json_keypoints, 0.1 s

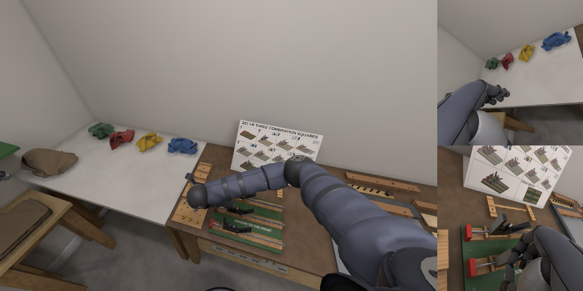R 447 -111 104, 1 0 -100, 36 -93 1, 0, tips 17 35 106, 19 56 108, 7 43 69, -10 41 61, -21 40 55. L 372 371 478, 0 0 -100, -100 0 0, 96, tips 15 12 123, 21 -106 124, 4 -106 125, -13 -107 122, -28 -104 102. Base. Camera 131 -19 746, 71 -18 -68, -24 -97 0
{"right": {"points": [445.1, -110.5, 224.2, 443.0, -101.3, 104.1, 450.2, -120.0, 104.3], "thumb": [17.2, 34.7, 105.8], "index": [18.6, 55.7, 107.6], "middle": [6.7, 43.5, 68.5], "ring": [-10.1, 41.1, 60.8], "little": [-21.1, 40.2, 55.1]}, "left": {"points": [371.9, 371.5, 598.3, 313.9, 371.1, 478.3, 429.9, 371.2, 478.3], "thumb": [15.1, 12.0, 123.1], "index": [21.1, -105.7, 124.2], "middle": [4.0, -106.2, 125.3], "ring": [-12.5, -106.9, 121.5], "little": [-28.1, -104.4, 102.2]}, "base": [0.0, 0.0, 0.000]}

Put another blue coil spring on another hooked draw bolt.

{"right": {"points": [437.8, -152.9, 231.1, 433.2, -144.1, 111.1, 443.3, -161.4, 111.1], "thumb": [17.3, 36.4, 105.0], "index": [18.9, 54.1, 106.6], "middle": [6.6, 43.5, 68.4], "ring": [-10.3, 41.3, 61.2], "little": [-20.6, 40.2, 55.1]}, "left": {"points": [371.7, 371.1, 598.5, 313.7, 370.9, 478.5, 429.7, 371.0, 478.5]}}
